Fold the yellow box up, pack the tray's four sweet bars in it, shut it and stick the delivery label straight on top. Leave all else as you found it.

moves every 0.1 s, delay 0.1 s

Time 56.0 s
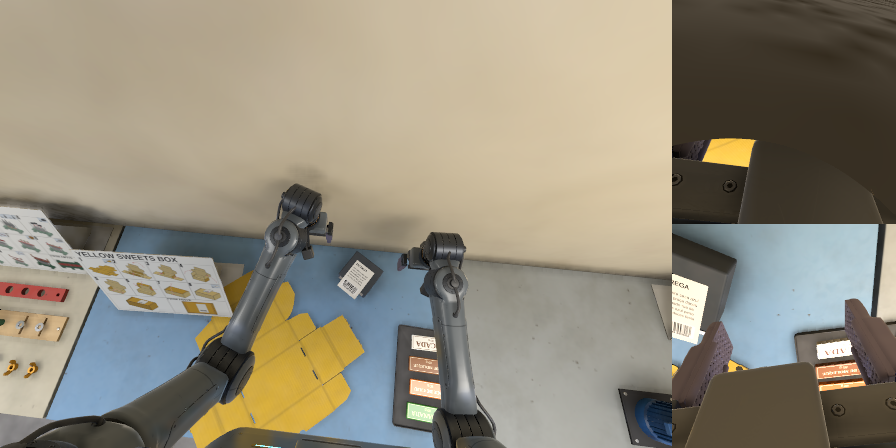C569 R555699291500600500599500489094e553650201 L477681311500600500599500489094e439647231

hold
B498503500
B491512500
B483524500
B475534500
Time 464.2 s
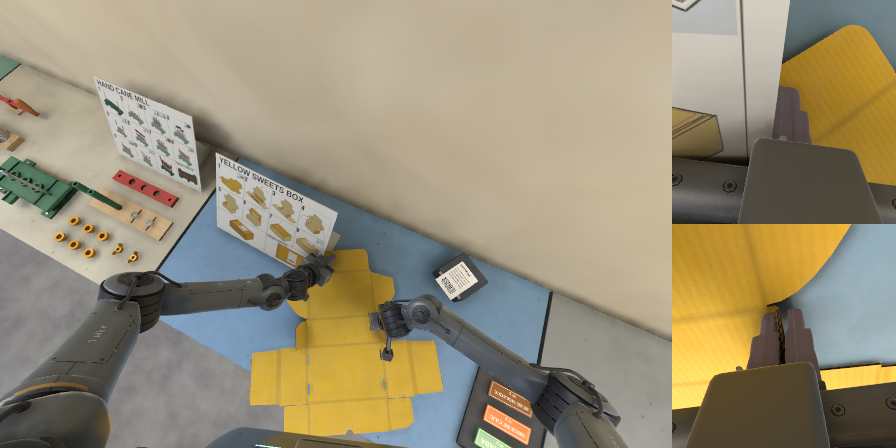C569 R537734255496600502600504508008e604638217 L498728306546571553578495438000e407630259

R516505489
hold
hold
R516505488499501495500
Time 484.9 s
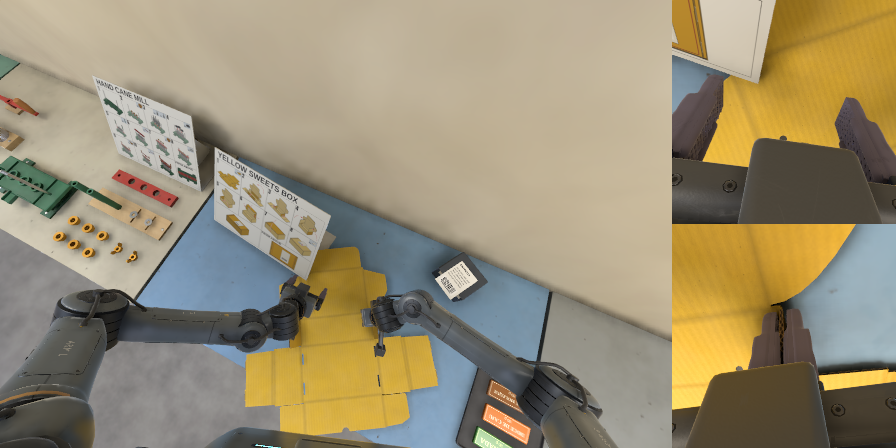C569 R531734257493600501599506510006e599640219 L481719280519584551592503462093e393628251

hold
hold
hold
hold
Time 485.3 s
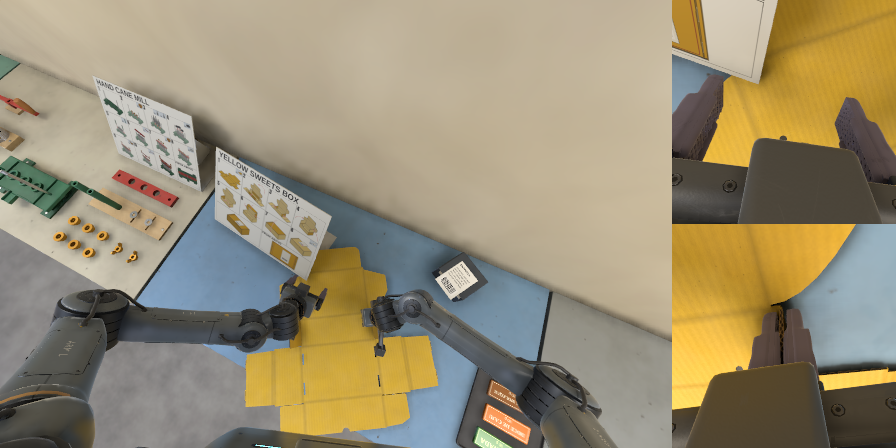C569 R531734257494600501599506510006e599640219 L481719281519584551592503462093e393628251

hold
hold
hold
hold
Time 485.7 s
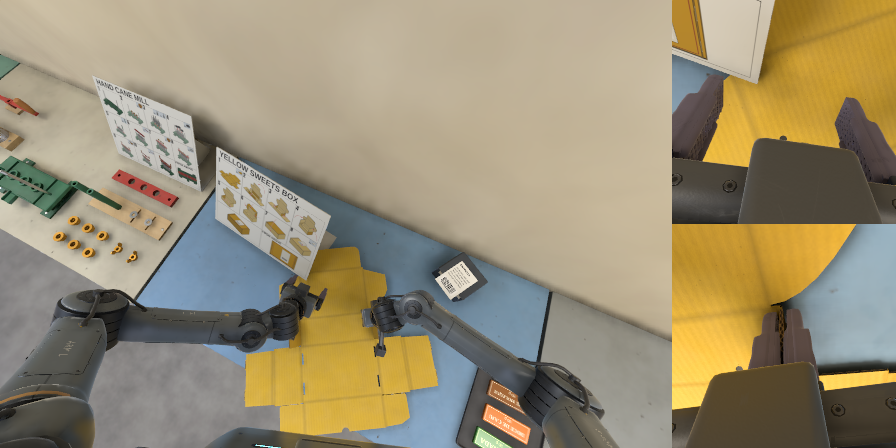C569 R531734257493600501599507510006e600640219 L481719281519584551592503462093e393628251

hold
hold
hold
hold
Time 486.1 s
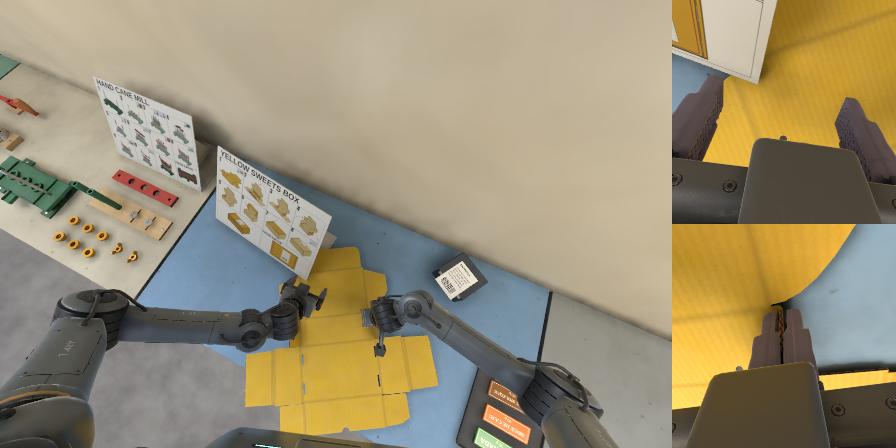C569 R531734257493600502599507510006e600640219 L481719280519584551592503462093e393628251

L500500500
R500500500
hold
hold
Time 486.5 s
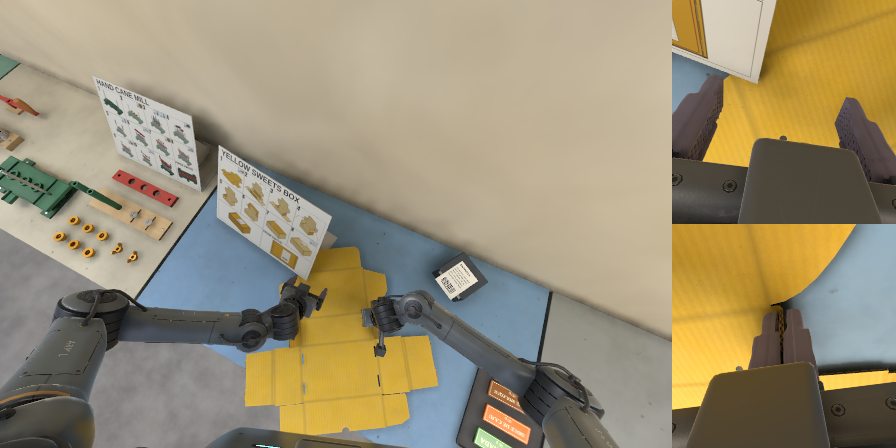C569 R531734257493600502599507510006e600640219 L481719280519584551592503462093e393628251

hold
hold
hold
hold
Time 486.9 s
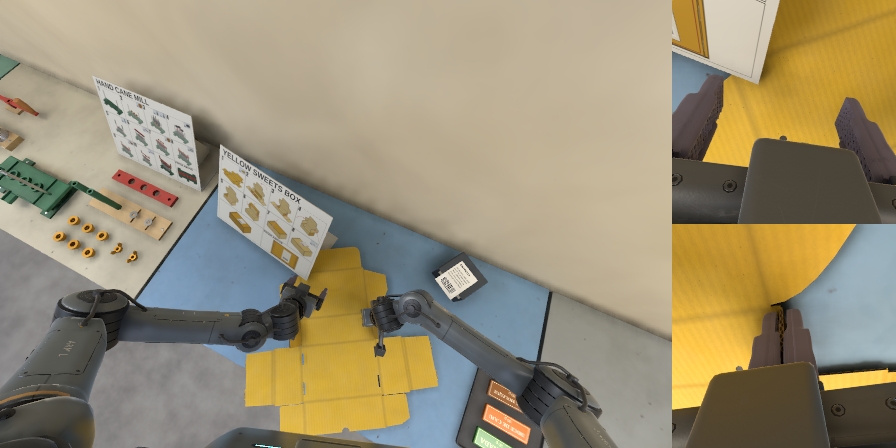C569 R531734257494600501599506510006e599640219 L481719281519584551592503462093e393628251

hold
hold
hold
hold
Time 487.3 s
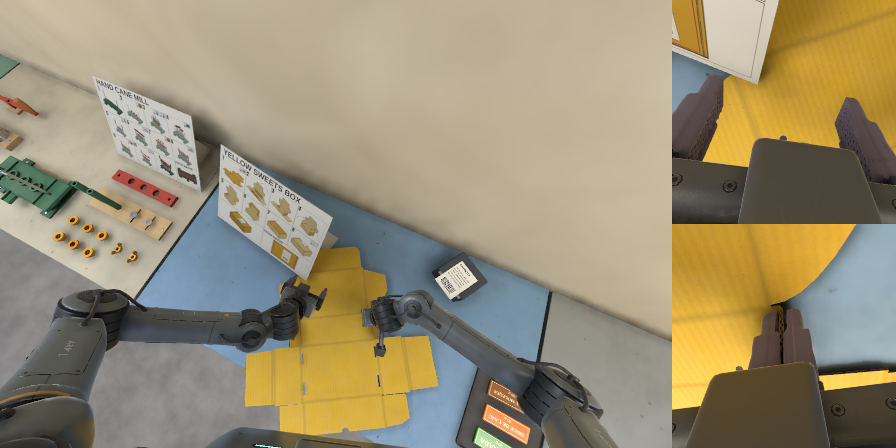C569 R531734257493600501599506510006e599640219 L481719280519584551592503462093e393628251

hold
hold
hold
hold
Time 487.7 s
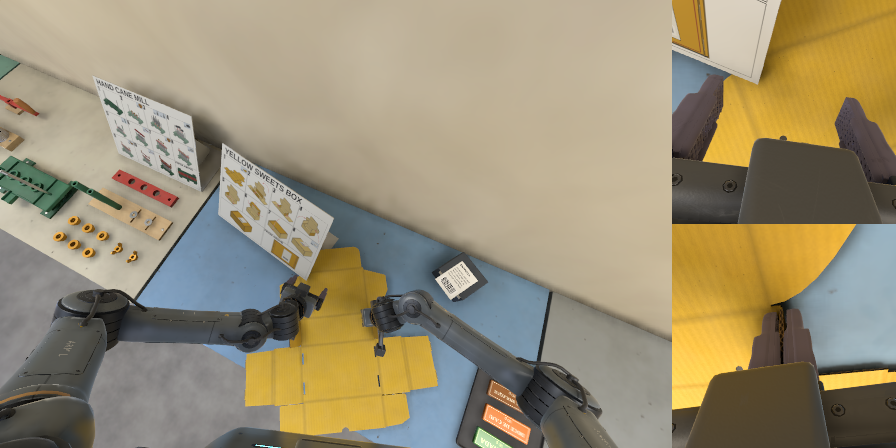C569 R531734257493600502599507510006e600640219 L481719281519584551592503462093e393628251

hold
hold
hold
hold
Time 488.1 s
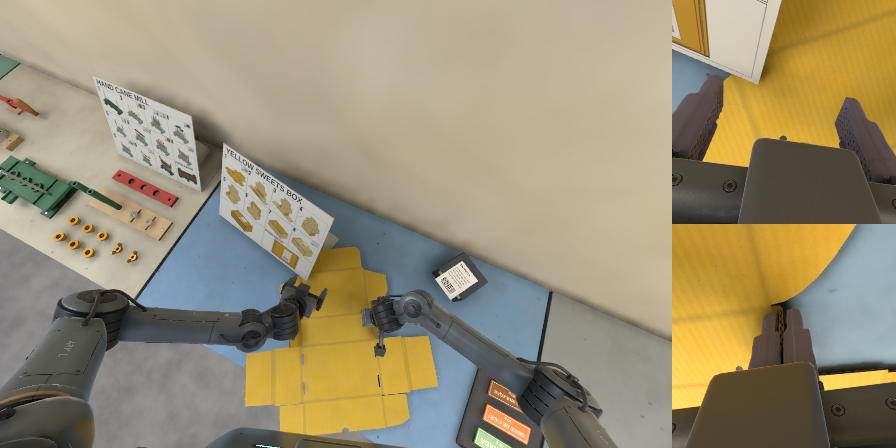C569 R531734257494600501599506510006e599640219 L481719281519584551592503462093e393628251

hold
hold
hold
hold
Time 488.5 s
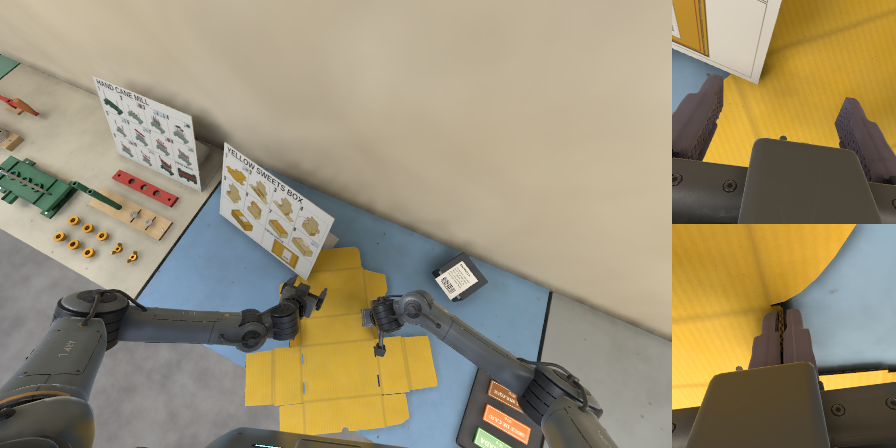C569 R531734257493600502599507510006e600640219 L481719281519584551592503462093e393628251

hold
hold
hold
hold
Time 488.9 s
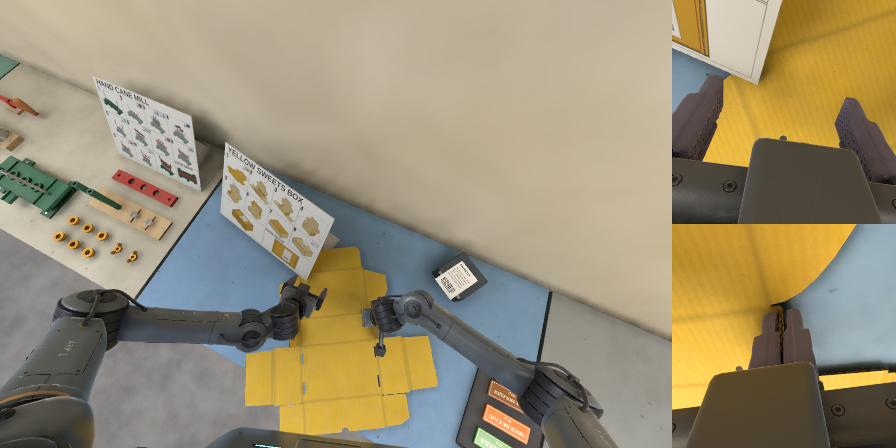C569 R531734257494600501599506510006e599640219 L481719280519584551592503462093e393628251

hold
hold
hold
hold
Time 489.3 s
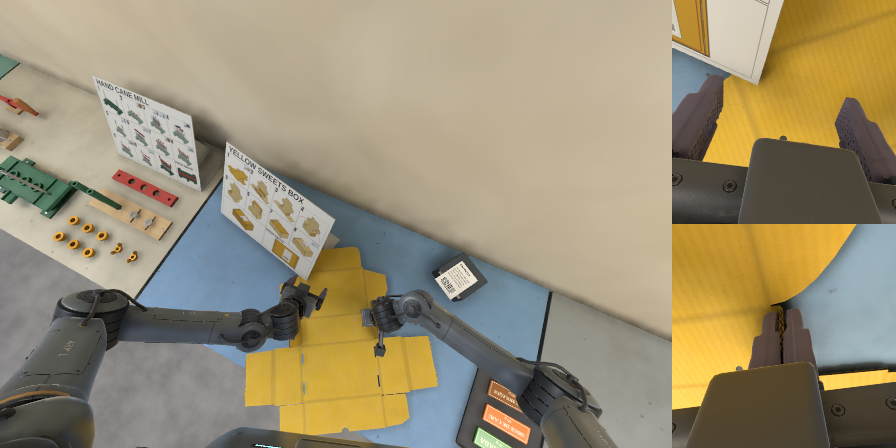C569 R531734257494600501599506510006e599640219 L481719281519584551592503462093e393628251

L494503506500502501500
L488506511501503502500
L486507514501503502500
L486507513500503502500
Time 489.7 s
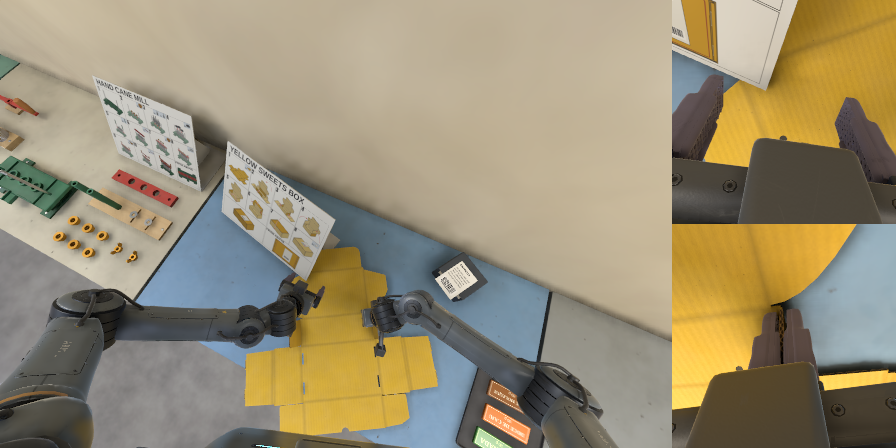C569 R531734257493600501599506510006e599640219 L478720283519584552591504460093e391627251

L486507513500503502500
L486507513500503502500
L489508513500503502500
L493508514500503502500e502497506
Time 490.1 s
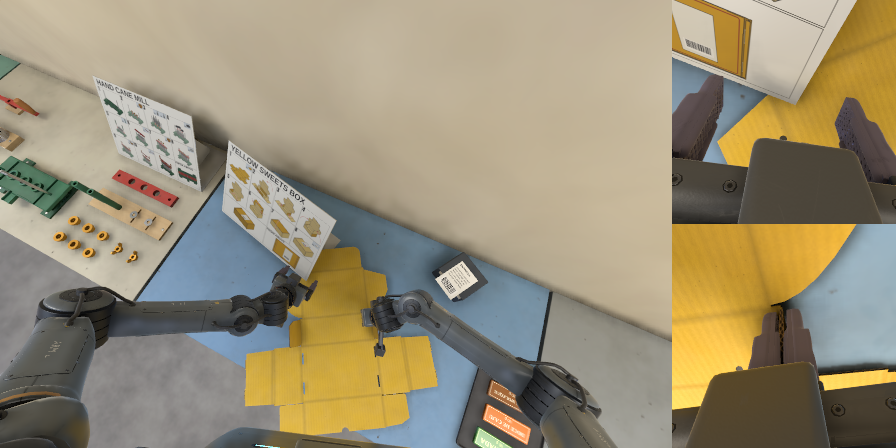C569 R531734257493600501599507510006e599640219 L472723289519584551589507455093e389624251

L499507512e505499507
L503506510
L504505507
L503504506
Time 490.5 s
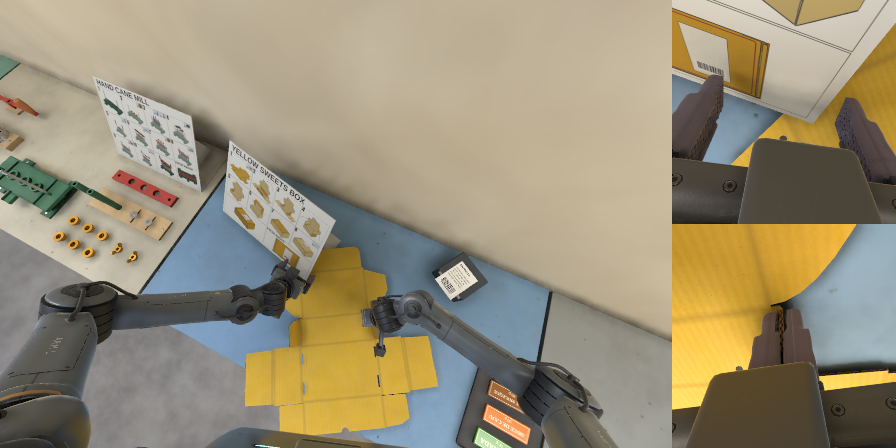C569 R531734257493600501599507510006e599640219 L470726294519584550588509453093e391624253

L502503505
L499502505
L497502506
L496501506
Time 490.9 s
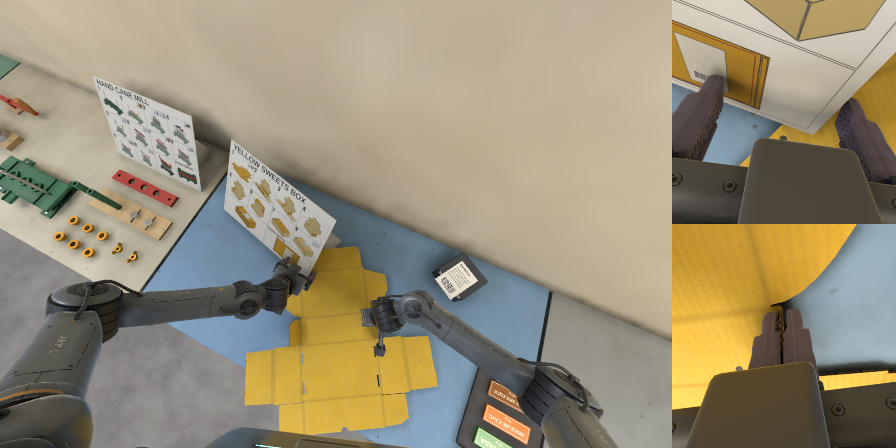C569 R531734257493600502599507510006e600640219 L471728297518584550588509453093e392625254

L497500504
hold
hold
hold
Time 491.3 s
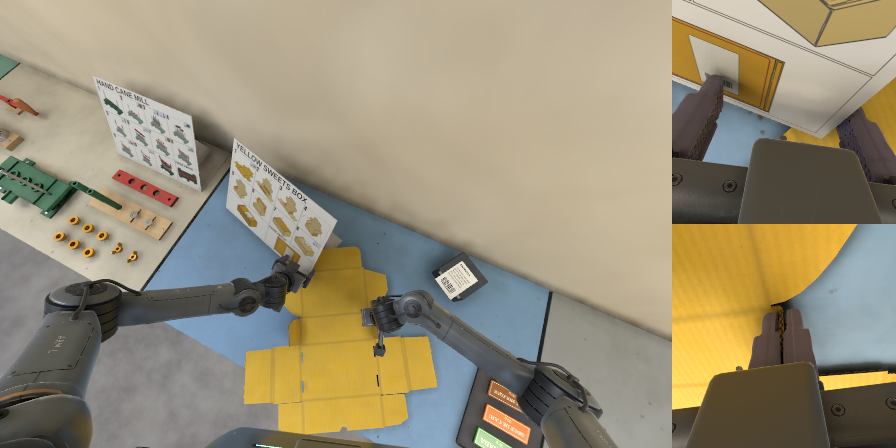C569 R531734257493600501599506509006e599640219 L470728298518584550588509453094e392625254

hold
R501501499 L500500501
R502501499 L499500502
R502501499 L498500501
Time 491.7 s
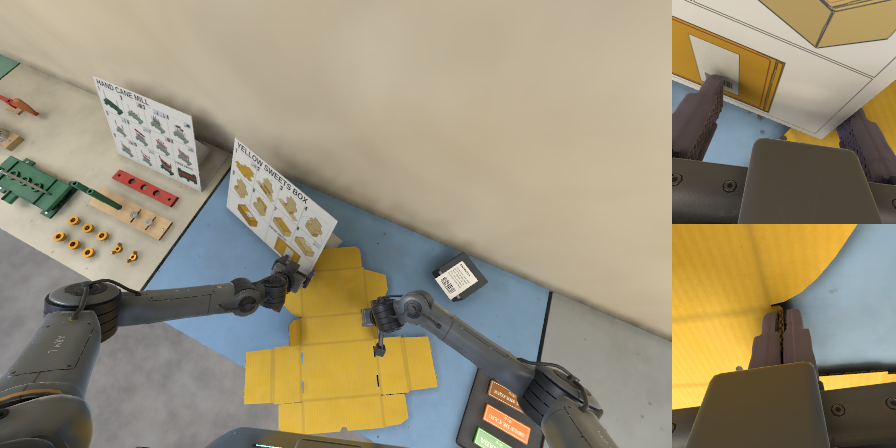C569 R531734257493600502599507509006e600640219 L470728298519584550588509453094e392625254

R503501498 L497501502501500500500
L496501502
R504501497 L495502502
hold
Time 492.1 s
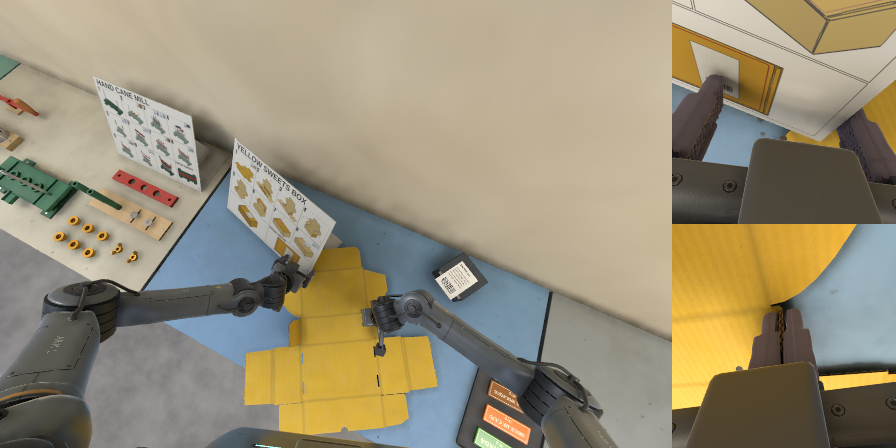C569 R531734257492600501599508510006e600640219 L470728299520584551588508452094e391624254

hold
hold
hold
hold
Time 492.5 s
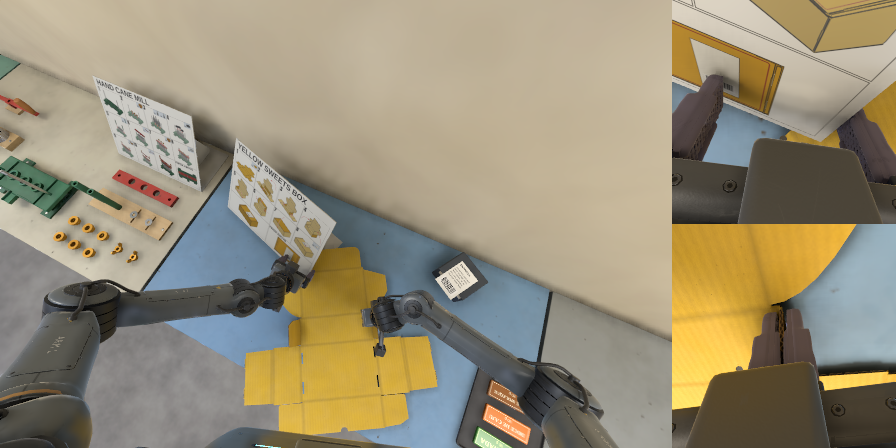C569 R531734257492600502599507510006e600640219 L470728298520584551588508452094e391624254

hold
hold
hold
hold
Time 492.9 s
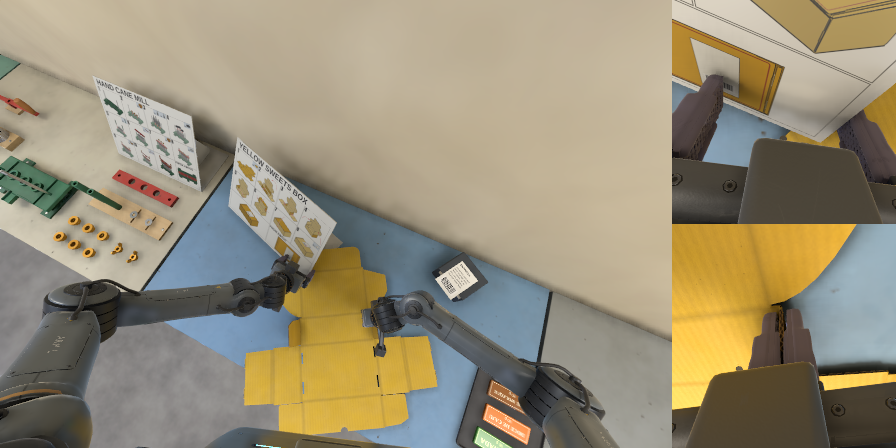C569 R531734257492600502599508510006e600640218 L470728298520584551587508452094e391624254

hold
hold
hold
hold
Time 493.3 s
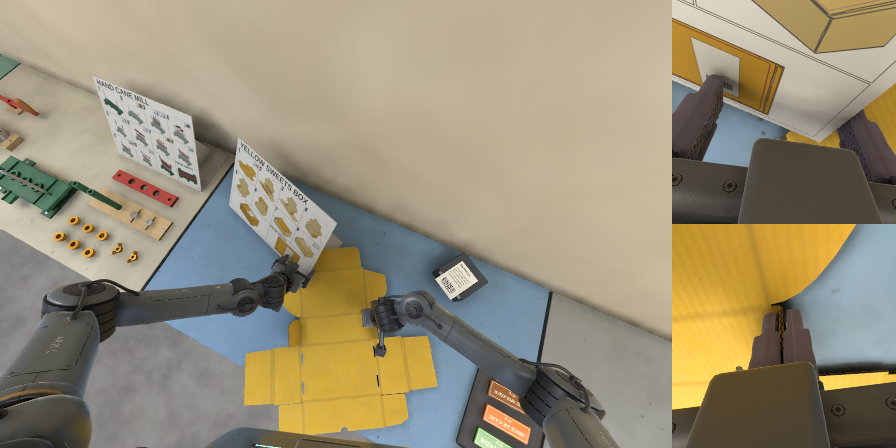C569 R531734257492600502599508510006e600640218 L470728298520584550587508452094e391624254

hold
hold
R505502498
hold
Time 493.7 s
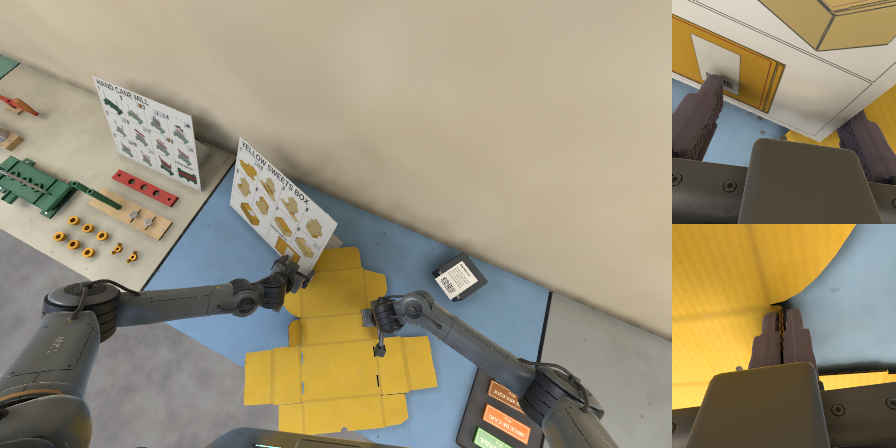C569 R531734257492600502599507510006e600640219 L470728298520584551587508452094e391624254

hold
hold
hold
hold
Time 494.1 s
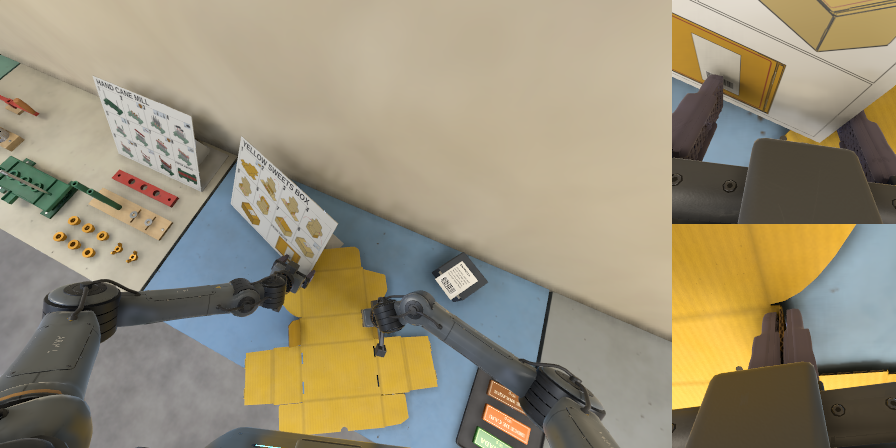C569 R531734257492600502599508510006e600640218 L470728298520584551587508452094e391624254

hold
hold
hold
hold
